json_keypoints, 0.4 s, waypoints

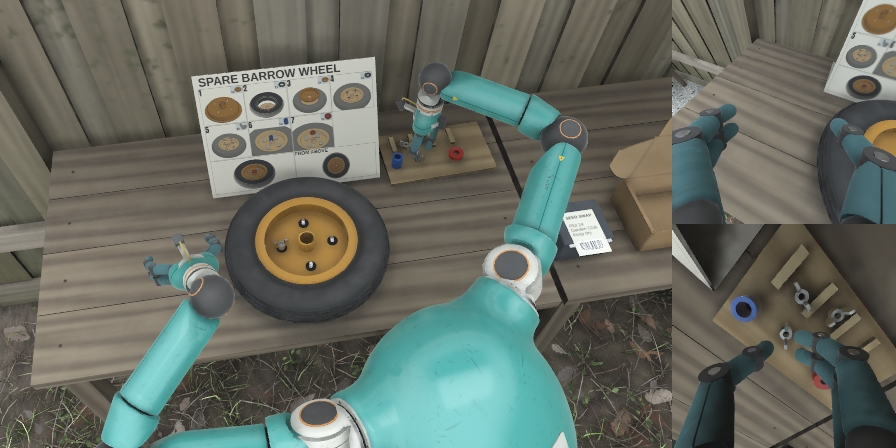R 512 -415 62, 0 0 -100, 33 -94 0, 22, tips 0 -20 145, 12 19 146, -12 19 147. L 543 229 199, 81 -11 -58, -14 -99 -1, 105, tips 0 62 145, 12 -60 147, -12 -60 147. Base. Camera -115 394 1246, 42 -36 -84, -64 -77 1
{"right": {"points": [511.2, -415.2, 182.0, 504.6, -394.7, 62.1, 518.4, -434.6, 62.0], "thumb": [0.0, -20.1, 145.5], "index": [11.5, 19.0, 146.3], "middle": [-11.5, 19.4, 147.0]}, "left": {"points": [446.7, 242.4, 268.9, 534.6, 167.4, 198.7, 552.4, 290.7, 199.7], "thumb": [0.0, 61.6, 145.5], "index": [11.5, -60.0, 146.8], "middle": [-11.5, -60.1, 146.6]}, "base": [0.0, 0.0, 0.000]}

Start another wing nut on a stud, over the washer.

{"right": {"points": [514.4, -414.3, 149.3, 509.6, -393.3, 29.4, 520.1, -434.4, 29.3], "thumb": [0.0, -20.4, 145.4], "index": [11.5, 19.7, 146.6], "middle": [-11.5, 20.0, 147.0]}, "left": {"points": [446.5, 242.2, 269.0, 534.3, 167.2, 198.8, 552.2, 290.5, 199.8], "thumb": [0.0, 61.8, 145.0], "index": [11.5, -60.6, 146.7], "middle": [-11.5, -59.9, 146.7]}, "base": [-0.1, 0.0, 0.000]}
